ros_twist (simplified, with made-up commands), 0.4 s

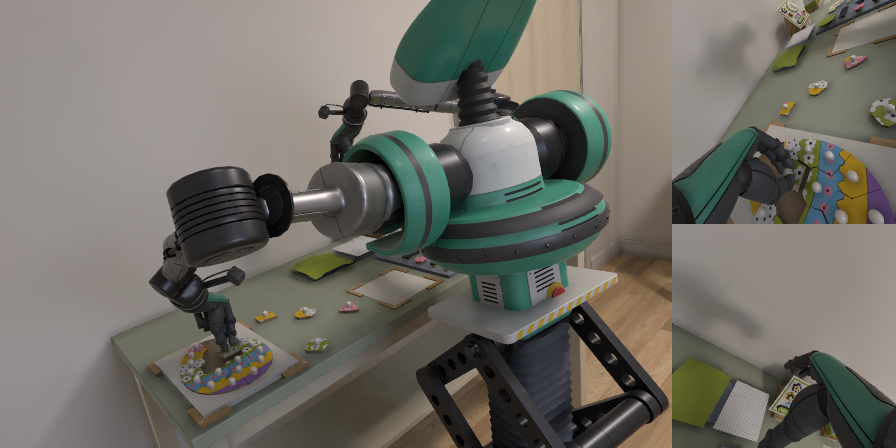R 603 -48 1122, 0 0 -100, 100 0 0, 96, tips 15 -12 123, 21 106 124, 4 106 125, -13 107 122, -28 104 102. L 329 454 895, -2 -1 -100, -85 53 1, 6, tips 15 -37 124, 24 -58 124, 6 -59 125, -10 -41 61, -22 -40 56. Base. Camera -553 618 1354, 85 -44 -28, -50 -85 -17

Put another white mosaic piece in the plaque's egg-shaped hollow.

right_twist: {linear: {x: 0.000, y: 0.000, z: 0.000}, angular: {x: 0.00, y: 0.00, z: 0.00}}
right_gripper: {position: 0.096}
right_thumb: {thumb_x: 0.000, thumb_y: 0.000, thumb_z: 0.000}
right_index: {index_x: 0.000, index_y: 0.000, index_z: 0.000}
right_middle: {middle_x: 0.000, middle_y: 0.000, middle_z: 0.000}
right_ring: {ring_x: 0.000, ring_y: 0.000, ring_z: 0.000}
right_little: {little_x: 0.000, little_y: 0.000, little_z: 0.000}
left_twist: {linear: {x: -0.003, y: 0.000, z: -0.032}, angular: {x: 0.01, y: -0.07, z: -0.18}}
left_gripper: {position: 0.000}
left_thumb: {thumb_x: 0.000, thumb_y: 0.000, thumb_z: 0.000}
left_index: {index_x: 0.000, index_y: 0.000, index_z: 0.000}
left_middle: {middle_x: 0.000, middle_y: 0.000, middle_z: 0.000}
left_ring: {ring_x: 0.000, ring_y: 0.000, ring_z: 0.000}
left_little: {little_x: 0.000, little_y: 0.000, little_z: 0.000}
cmd_vel: {linear: {x: 0.000, y: 0.000}, angular: {z: 0.000}}
